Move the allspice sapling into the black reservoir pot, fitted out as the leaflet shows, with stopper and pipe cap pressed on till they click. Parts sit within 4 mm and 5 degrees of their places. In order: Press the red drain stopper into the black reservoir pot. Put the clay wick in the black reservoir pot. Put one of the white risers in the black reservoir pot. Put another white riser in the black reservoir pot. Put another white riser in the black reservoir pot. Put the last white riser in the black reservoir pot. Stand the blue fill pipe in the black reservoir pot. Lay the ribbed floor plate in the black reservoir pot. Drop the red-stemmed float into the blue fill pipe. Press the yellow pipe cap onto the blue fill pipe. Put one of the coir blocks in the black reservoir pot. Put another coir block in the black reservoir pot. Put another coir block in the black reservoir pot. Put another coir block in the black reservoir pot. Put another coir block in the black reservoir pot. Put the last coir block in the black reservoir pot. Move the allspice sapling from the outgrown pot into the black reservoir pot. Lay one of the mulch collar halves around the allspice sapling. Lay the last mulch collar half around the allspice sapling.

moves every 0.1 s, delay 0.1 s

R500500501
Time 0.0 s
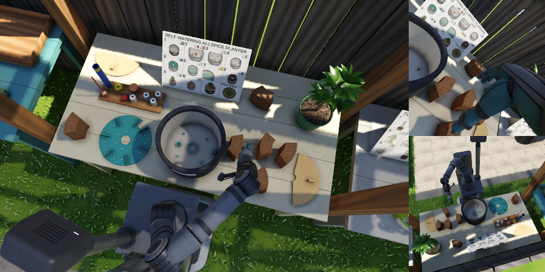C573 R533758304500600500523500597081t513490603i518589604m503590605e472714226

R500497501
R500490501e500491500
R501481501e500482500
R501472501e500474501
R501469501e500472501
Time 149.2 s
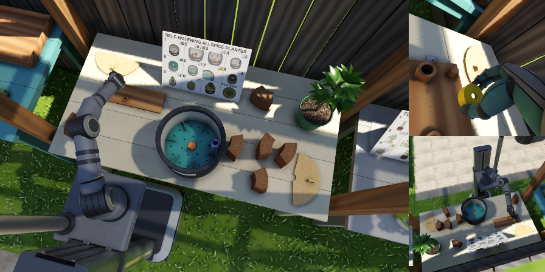C573 R389824415500600500457500590035t513516604i520564605m505563605e392736327

R556466476500511500500t501517497i499493499m500492498e512461484
R560472474500513500500t501517496
R562475473499513500500m500491497
R562476473499514500500i499492498
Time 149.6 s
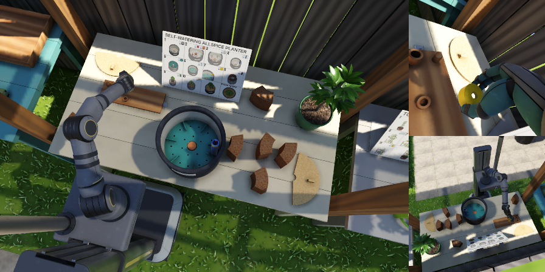C573 R407814408500600501470499595035t513517604i520564605m505563605e396724322

R562476473499514500500
R561475473500514500500t500514497i500493499m500492498
R560476472500514500500t500513498i500495500m500493499e513480486
R559476471500514500500t500512498m500494499e511482486
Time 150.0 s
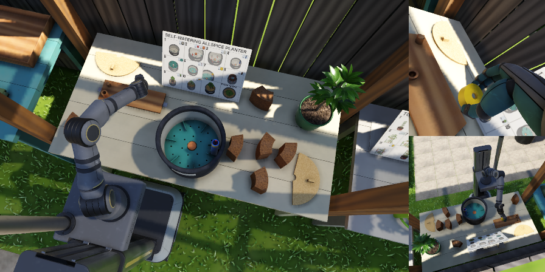C573 R428806399500600501485499599035t513516604i520564605m505563605e402716316

R558476469499514500500e511484486
R557475467499513500500e512484484
R556475465499513500500e512485484
R555475463500513500500e511486484
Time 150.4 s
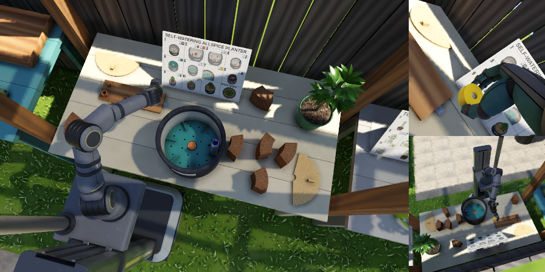C573 R447797389500600500501500600035t513516604i520564606m505564606e406710311

R553476462500514500500
R553476460500514500500
R551476459500514500500
R550475457500514500500
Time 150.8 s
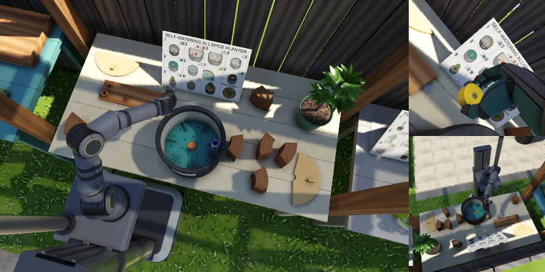C573 R465789376500600501517499599035t513516604i520564606m505564606e410706306

R549476456500514500500
R547476454499514500500
R546476453499514500500
R545476452499514500500e507494488
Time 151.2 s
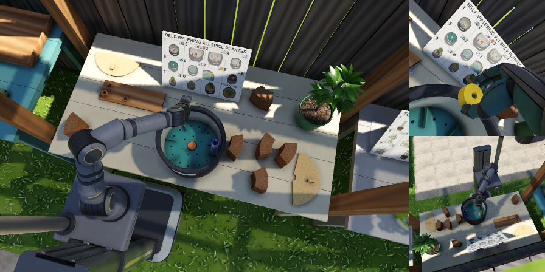C573 R481781361500600501532499595035t513516604i520564606m505564606e413702300

R545476452500513500500e507496490
R545476452500513500500e509497492
R545476452500512500500e511498493
R544478452500511500500e514500495
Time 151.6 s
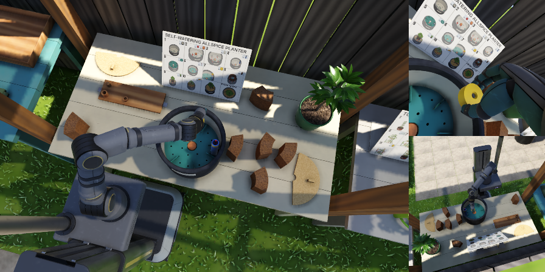C573 R496773346500600501546499589035t513516604i520564606m505564606e416701297

R541491454500509500500
R537506459500507500500
R526520472t501513498i499494499m501493498
R515526485t501514497i499493499m501492498
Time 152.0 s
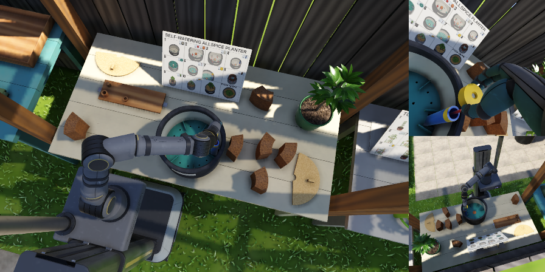C573 R508773332500600501554499584035t513516604i520564606m505564606e423703297

R505521495t501516496i499492498m500491497
Rt501512498i499494499m500493498
hold
Ri499495499
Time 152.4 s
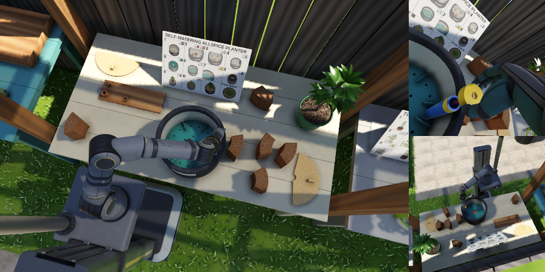C573 R510778330500600501554499584035t513516604i520563605m506563605e425704298

hold
hold
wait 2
R500500501
hold
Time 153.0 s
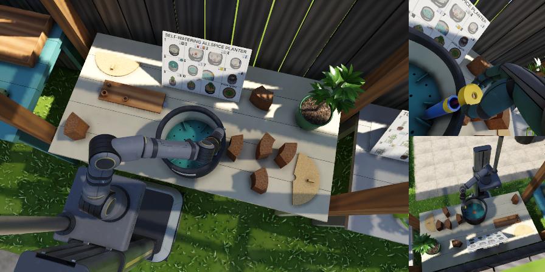C573 R510779331500600501554499584035t513516605i520563605m506563605e425704298

hold
R499501501
R499503501499500499500
R499505501
R499507501
R499508500499500500500
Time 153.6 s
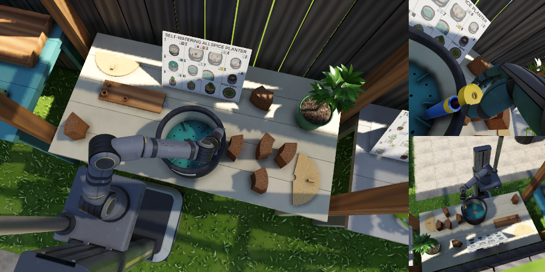C573 R509780331501600500554499584035t513516605i520563605m506563605e425704298

R499508500
R500507500
R500507500
R500507500
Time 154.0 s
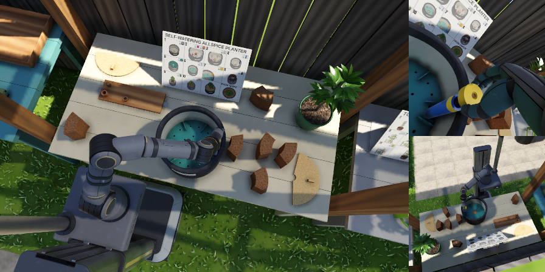C573 R509782331501600500554500584035t513516605i520563605m506563605e426705299

R500507500
R500507501
R500507501
R500507500
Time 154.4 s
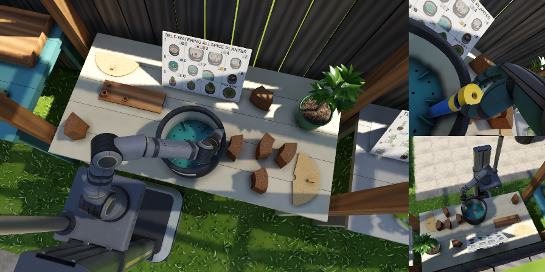C573 R509785331501600499554500584035t513516605i520563605m506563605e426705299

R500507500
R500507500
R500507501
R500507500
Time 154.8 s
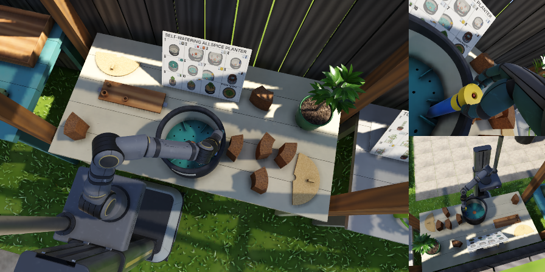C573 R509787331501600500554500584035t513516605i520563605m506563605e427706300

R500507500
R500507500
R501507500
R501507500
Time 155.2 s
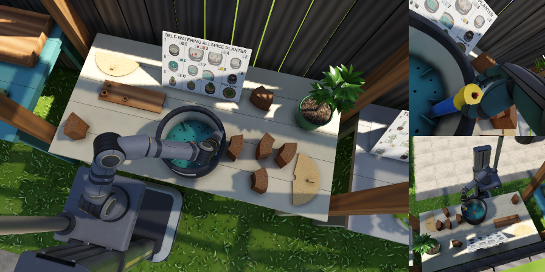C573 R509789331501600499554500584035t513516605i520563605m506563605e428707300

R500507500
R500507501
R500507501
R500507501
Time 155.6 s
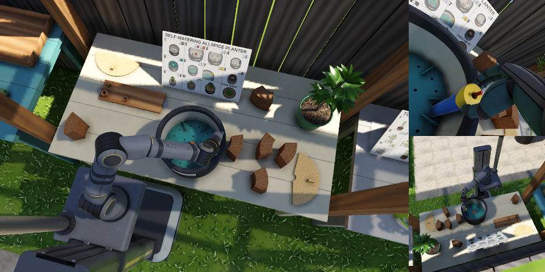C573 R509792331501600499554500584035t513516605i520563605m506563605e429708301

R500507500
R500506500
R500500500t502515497i499494499
Rt502516496i499493499
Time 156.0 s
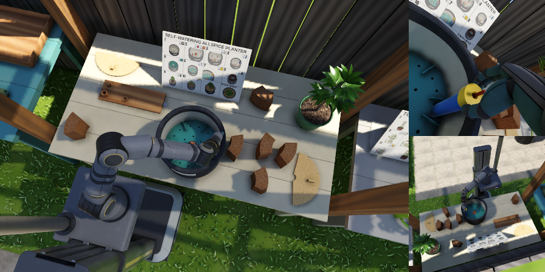C573 R509793331501600500554500584035t513516604i520563605m506563605e429708301

Rm500493498
hold
Rt501515497
hold
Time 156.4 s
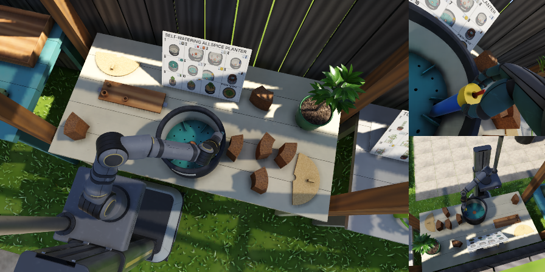C573 R509793331501600500554500584035t514516604i520564605m506563605e429708301

Rt501514497i499494499
R500501500t501513498m500493499
R500503500
R500505500
R500507501t501516497i499493499m499492498
R500508501t501517496i499492499
R500509501t501519496m500491498
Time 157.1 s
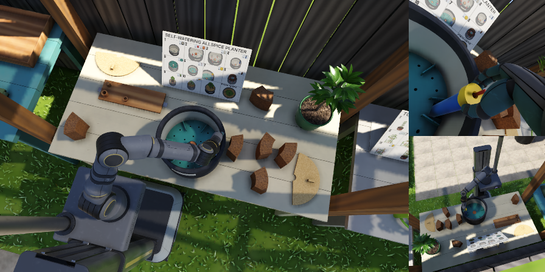C573 R509793331501600500554500584035t513516604i520563605m505563605e430708301

R500509501
R500508501499500500500t501518496i499492499
R501500501500500500500
R500500501
hold
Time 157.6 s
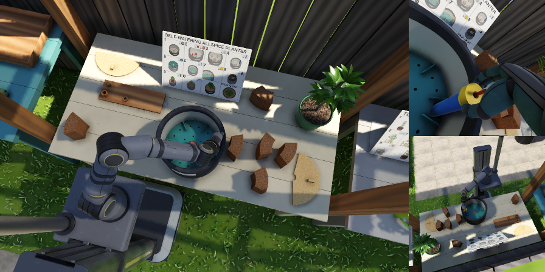C573 R509794331501600500554499584034t513517604i520563605m506563605e429708301

hold
hold
hold
R500500501
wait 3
Rt501517496
Rt500508498i499496499m500496499
Rt500499500i500501500m500500501
Rm500501500
Rt500499500i500502500m500502500
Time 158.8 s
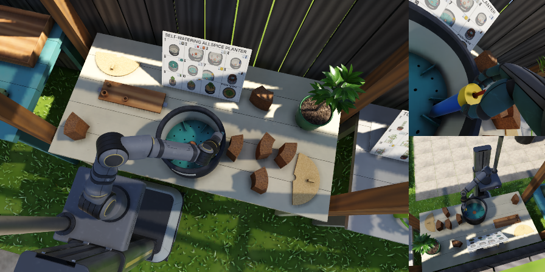C573 R509793331501600500554499584038t513514604i520565605m506565606e429708301

Rt500499500i500502500m500502499
Rt500497500i500504500m500504500
Rt500492500i500506500m500507500
Rt500493500m500505500
hold
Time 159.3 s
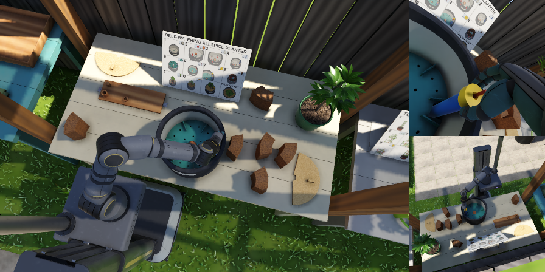C573 R509793331501600500554499584050t513509604i520570605m506571606e429708301

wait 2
Rt500501500
R497493504500500501500t500495500i500505500m500505500
R493481510500500503500t500490500i500510500m500510500
R484473521500500507500
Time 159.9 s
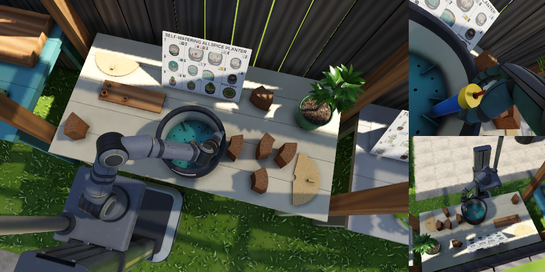C573 R509793331501600500554500584056t513505604i520574605m506574606e428707301

R475471532501500510500
R464479543501500514500
R455490551500501517500
R447498554499501520500e483505516
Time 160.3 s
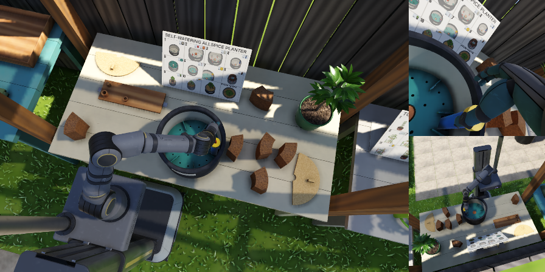C573 R500784342489599501554505584072t513497604i520581605m506581605e423705301

R443503554497502520500e482508518
R439504551496503520500e481508517
R436504548494503519500e480508516
R433504544492504519500
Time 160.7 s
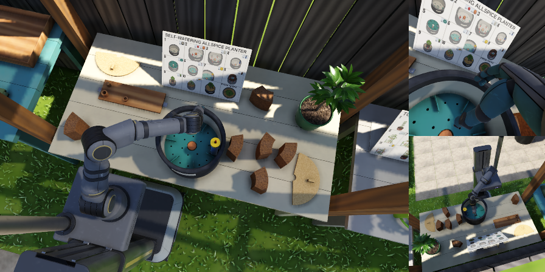C573 R480785359467594498553520582072t513497604i520581605m506581605e416708307

R431504540490505518500
R429505536488506517500
R427505533487507515500
R426504529485507514500e472509512
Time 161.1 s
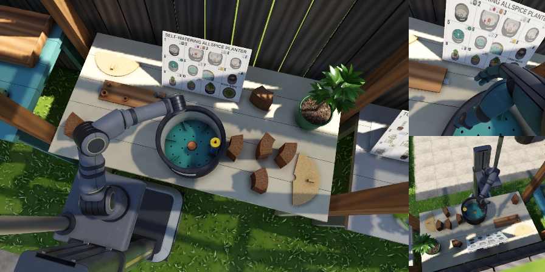C573 R456786372449585489552541575072t513497604i520581605m506581605e409710311

R424504525484508512500e469510511
R423505520482509509500
R421505516481510507500
R421505511480511504500
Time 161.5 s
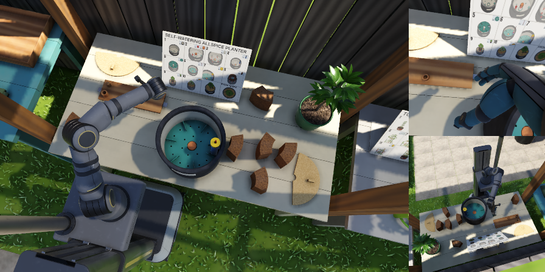C573 R430787379437575480552560561072t513497604i520581605m506581605e398713314

R420506507480512502500
R420506503480513498500e462512500
R421506498480514495500e460513498
R423506494481515492500e459513495
